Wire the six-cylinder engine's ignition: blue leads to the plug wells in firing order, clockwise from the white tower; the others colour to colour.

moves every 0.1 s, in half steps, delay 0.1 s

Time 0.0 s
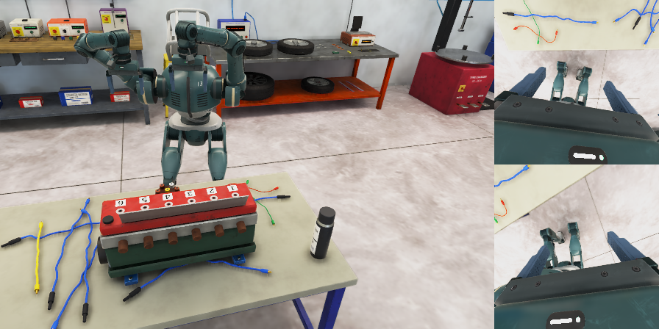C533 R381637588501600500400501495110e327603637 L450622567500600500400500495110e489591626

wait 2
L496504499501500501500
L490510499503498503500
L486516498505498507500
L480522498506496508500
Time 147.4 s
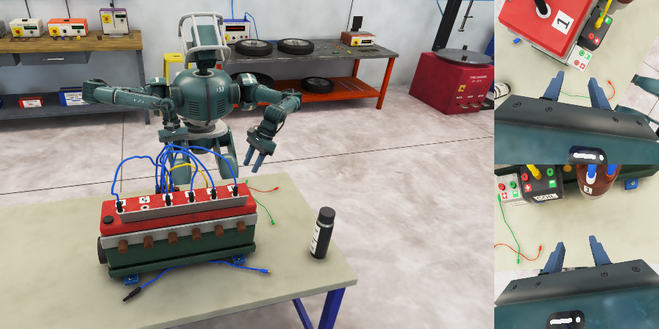C533 R440686538514593466407500464046e358629568 L511677517466592482451499587046e552641597

R532522524519514506500 L518518516506536484500
R532520524516514506500 L519518515506536484500e481494488
R531522525516514506500 L521520513505536483500
R531522525517512505500 L520520510505536483500
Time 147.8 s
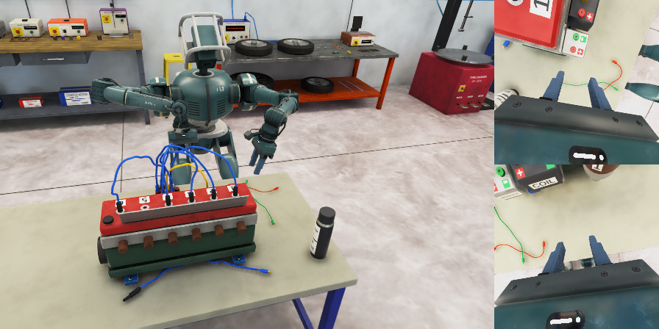C533 R447691543507597476404500474046e369626563 L515681520474596494476499597046e549640595

R534522525517512505500 L522524509503536481500
R534522525517514505500 L522526506502538483500
R533522527519514503500 L523526504499536483500
R533522527517514502500 L523528504499536483500
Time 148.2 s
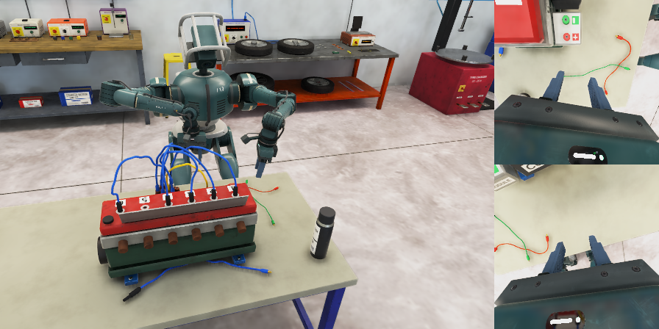C533 R454695549502599489401500483046e379627559 L520686522485599501502500600046e547642593

R535522526517514502500 L521530503498536482500
R537520528517514502500 L521530500498536482500
R537520528517512502500 L523528499496536483500e504500504
R537522528517512502500 L521528497495538482500
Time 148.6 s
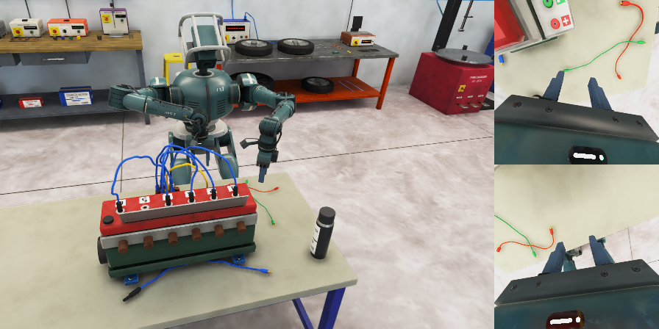C533 R461700554500600501400500493046e388629556 L524692522498600501528500596046e547643593

R538522526518514500500e541512491 L521528497493536483500
R538522526517514499500 L520530496492536485500
R541522526517512499500 L520530496492536485500
R543522528517512499500 L518528495491536483500
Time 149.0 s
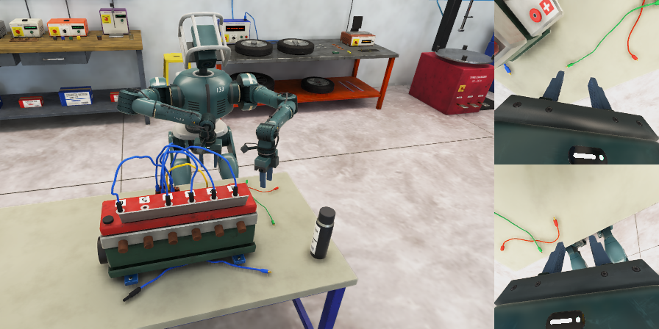C533 R469705560501599513400500502046e396633554 L529698521509599495552500585046e550644594

R543520528517514499500 L517528493489536485500
R544520526517514499500 L518528492488536486500
R547520526517512499500 L514530491487536488500
R548522527518512498500 L512530489487536488500e524506519
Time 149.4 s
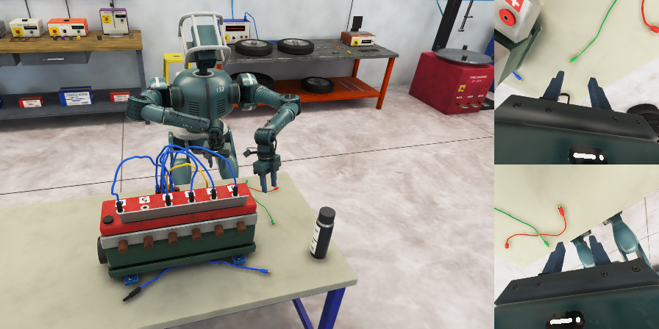C533 R479709565503597526401500512046e404639552 L532704520517597483573500569046e554646597

R550522529517512496500 L512528489485536489500e522506514
R551522527517512496500 L512528487485536489500e524508519
R552520526517512496500 L511528485484536491500
R554520527517512496500 L508530485484536491500
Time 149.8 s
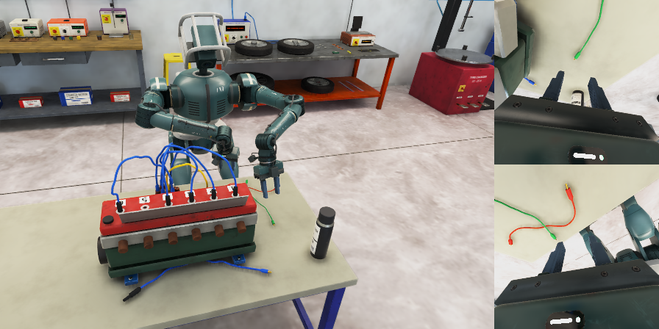C533 R489713570508593537402500520046e412645552 L534710517517593468588500548046e559648600

R555522525517512496500e538530505 L508530485484536494500
R555522525517512496500 L506532487483536495500
R555524525517512496500 L505532486483536495500
R555526525515512495500 L505534486483536495500
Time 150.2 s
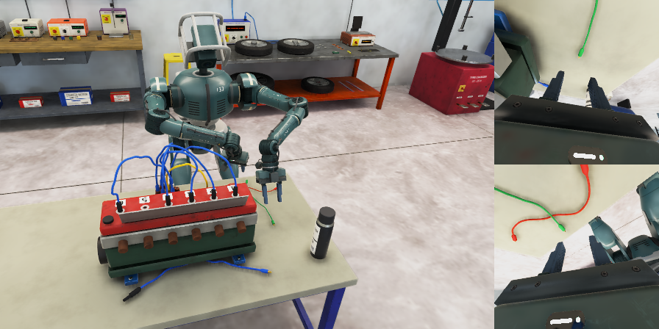C533 R501718576514587547404499529046e421653553 L536717514511588454597500523046e564652604

R552528523515510495500 L505534486483534498500
R546528520512510495500 L504536490484530499500
R530532514508506497500 L501538493490520499500
R515534508 L501536496494510500500
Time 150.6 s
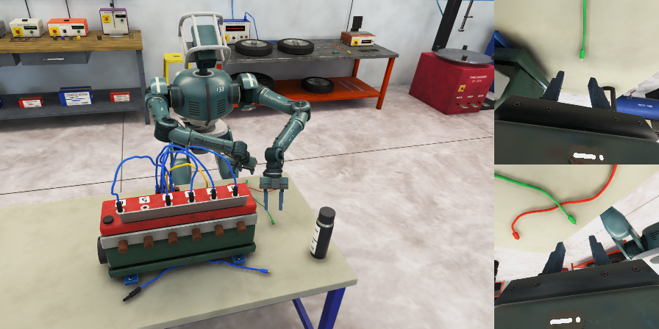C533 R510724580519582554406499535046e427661556 L536724512501583444600500502046e567658608

R504526501501502499500 L500524497
L500512500
R499502499
hold
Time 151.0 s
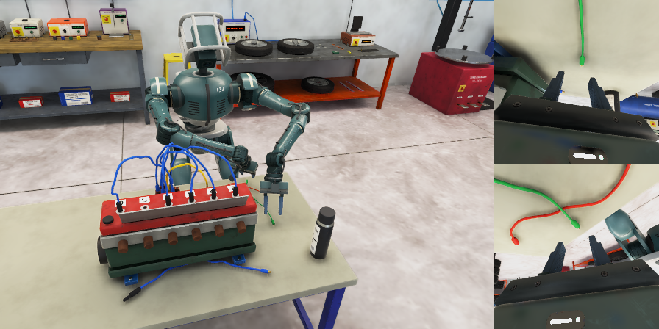C533 R511728580520582554406500535046e427663556 L536728512500582443600500501046e567660608

hold
R500500500
R500502500499500501482 L501500499500498500479
R499510499496498502500 L504508498500496500500
R497518497490496502500e509492502 L504520498500492500500
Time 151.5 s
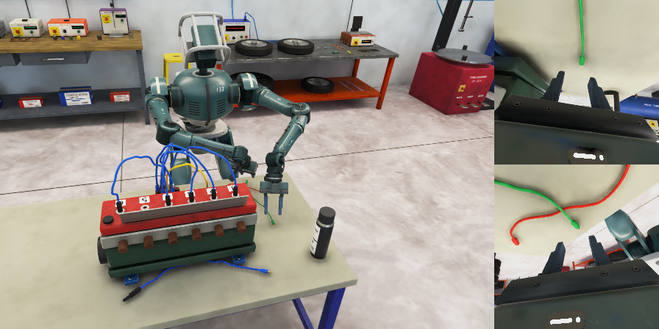C533 R511728580520582554406499535038e428663556 L536728511501582443600500502036e567660607

R498528496490496502500e507496504 L504532498500492500500
R500532497493498502500e512502505 L504536498501494499500
R499532499e507514504 L503534500
R499526499 L500526500500498500500
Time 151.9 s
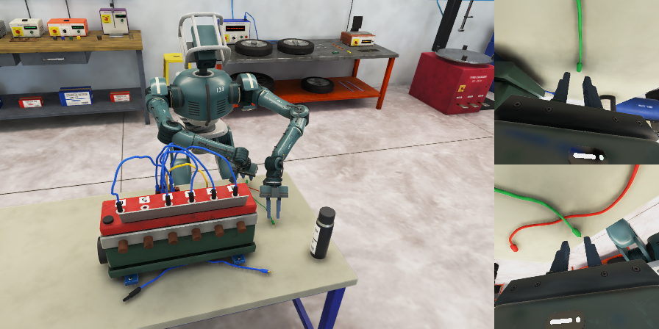C533 R510734579517585549406500533028e430664557 L537734511504582443600500506025e565663606

R499520499 L500520500
R500514500 L500512500
hold
hold
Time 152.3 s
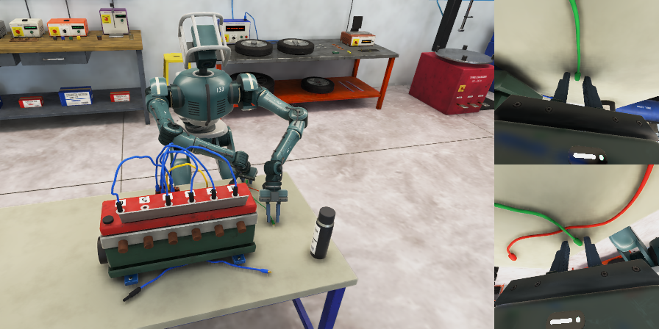C533 R510737579517585549406500533028e430666557 L537738511504582443600500507025e564665606

R500500500500500500472 L500500500500500500475
hold
hold
hold
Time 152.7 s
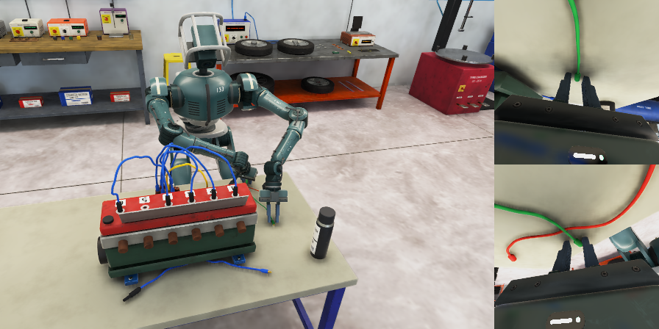C533 R510738579517585549406500533013e430666557 L537738511504582443600500507012e564665606

hold
hold
hold
hold
R497476494492500503500 L499476507508498500500
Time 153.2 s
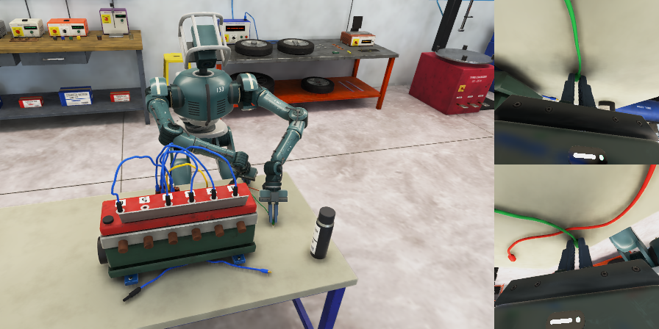C533 R510738579518585549406500533009e430666557 L537738511504582443600500507009e564665606

R494454489482498505500 L496454513517496502500
R488448489475496507500 L491442516524488503500e489452485
R481460491475494510500 L486450522526478504500e483458480
R477468493475492510500 L480456522526470504500
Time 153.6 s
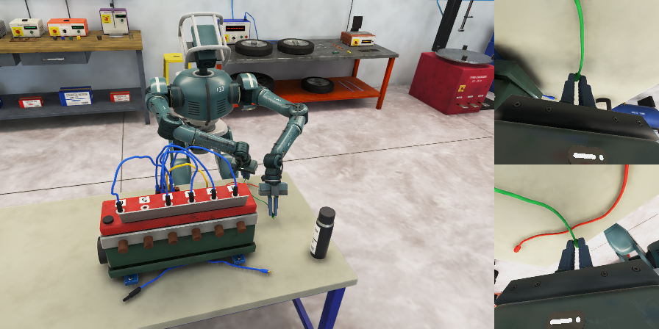C533 R508728577512592536405500531009e430654557 L536728515507590456599500516009e563657604

R478472494475490507500 L479462524524468506500
R477476496476490505500 L477464522523466507500
R477478496478490507500e502446510 L477466522520466507500
R477480496478490507500e503450511 L476468521520466507500
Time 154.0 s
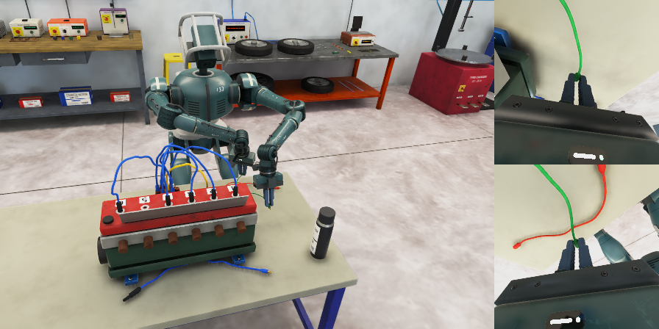C533 R503723576505598520403500525009e430644558 L531720519511596474592500539009e558653600

R478480494479490505500 L477470520520466510500
R477482493478492504500 L475470518519466512500
R478480491478492504500 L475472518519466512500
R480480493478490504500 L473472518518466513500
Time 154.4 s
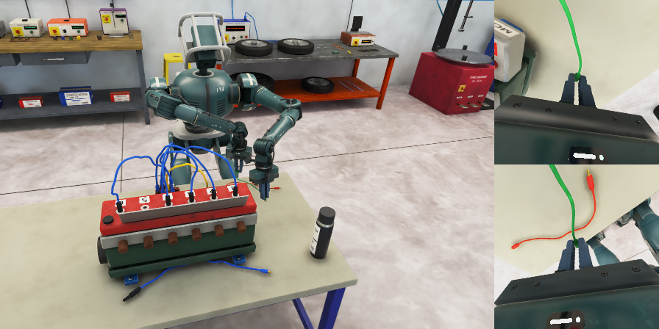C533 R499719575501600504402500518009e430635560 L526714523508599490580500560009e554650596

R478480491478490504500 L474472517516466515500
R478482491478490504500 L475474515514466515500
R478482488479490503500 L474474514514466515500e488490492
R478480486479490503500 L474476511514466518500e490490493
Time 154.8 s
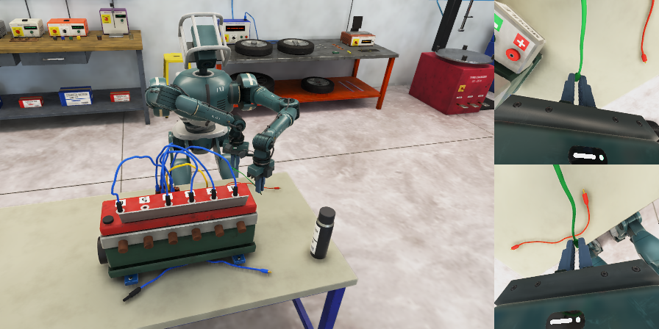C533 R494715573499599489401500511009e430627563 L521708527499600501562500578009e551649595

R479478484479490503500 L474478508512466519500
R479480484477490501500 L474478508511466518500
R479480481477490501500 L475480507510464519500
R479480481479490500500e490462518 L475480507507466519500
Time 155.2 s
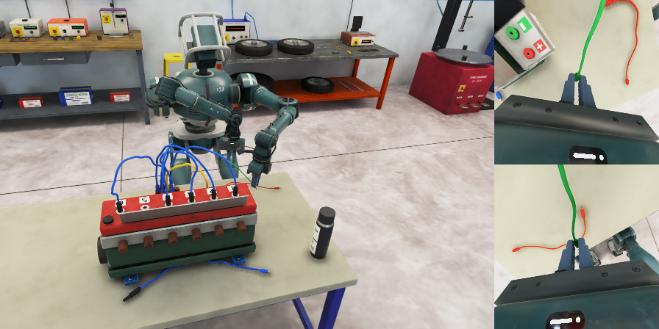C533 R490711570499596473400500504009e428620566 L515704528484598507541500591009e551649594

R481480480480490501500 L476482505507466519500
R481478480479490500500 L473482503507466519500
R479478478479490500500 L476482500505466521500
R479478476479490500500 L477482498503466521500
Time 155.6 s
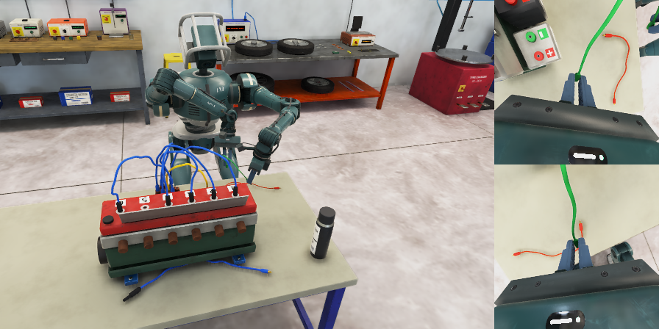C533 R486706566502591459400500496009e426613569 L510700529469595506517500599009e553650596

R479480476480490498500 L476484497501464523500e522502514
R479480476480490498500 L476484497500464521500
R479478473480490498500 L477484496500466521500
R479478470480490498500 L478486494498466520500
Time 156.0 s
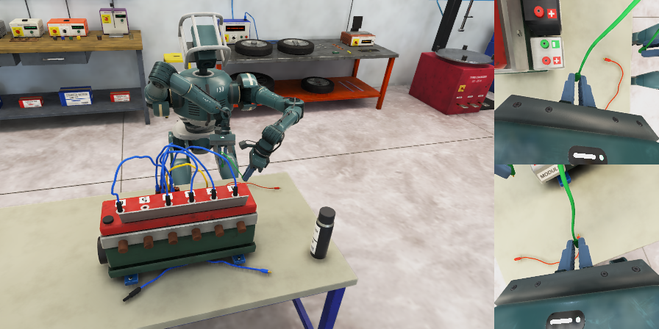C533 R481702560506584446401500489009e422608571 L505696528454589496492500600009e558651600

R480480468481490497500 L478488491495466520500
R478480467481488497500 L480488490494464519500
R477480466483488498500e471480509 L481488488494464519500
R475480462484490497500 L482492487494464519500
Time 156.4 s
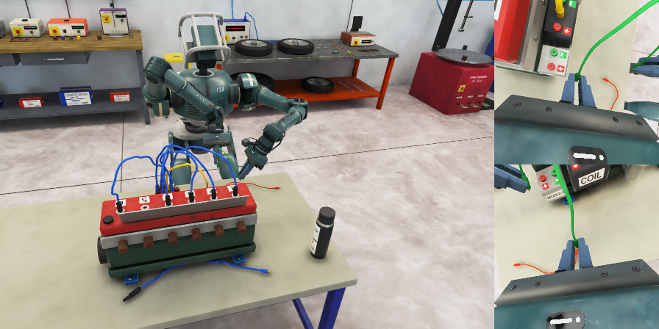C533 R476697554512576436402500481009e417605573 L501694526446582480467500594009e564653604

R477480460484490497500 L484492485492464517500e519498520
R475480456484490497500 L485494484492464515500
R472482453487490496500 L485494481491464513500
R473482449488490495500 L486498479491464513500
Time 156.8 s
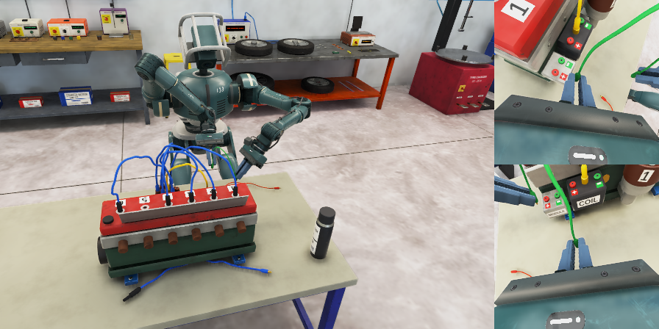C533 R471693545519569430404500474009e408603572 L498693523445574462443500582009e567653608

R473482446490490496500e429520474 L488500478491462513500
R471482439490490496500e413540462 L490504478491460510500
R470486435491490498500e403554461 L492506474489460509500
R469488429491490498500e404560470 L492506474489462509500
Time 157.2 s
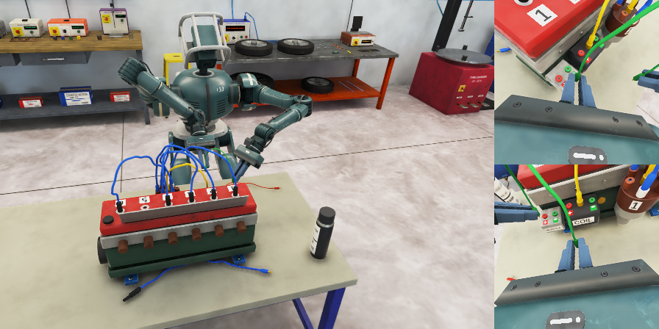C533 R465690533526563427406500467009e391610566 L495693518453566442423501564009e567650609

R473488425493490496500e408564476 L493508472490462508500
R480490415491490495500e417572479 L491508471489462506500
R487496407493490496500e435578479 L493512469489464506500
R504510406494494497500 L494514473492474506500
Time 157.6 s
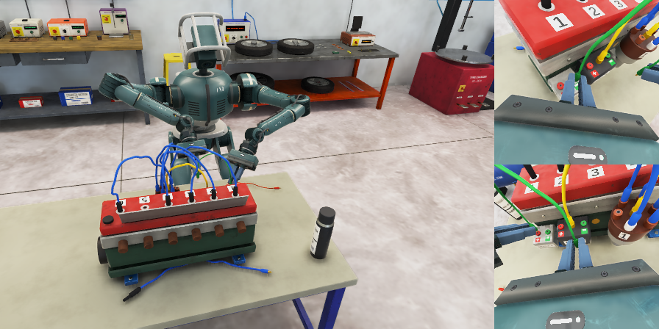C533 R460688515532559426408500460009e374624562 L493695512467560427409500542009e564651605

R518518414 L496514478494484503500
R525520436 L499512486
R521514459 L497508492
R513508479 L498504496
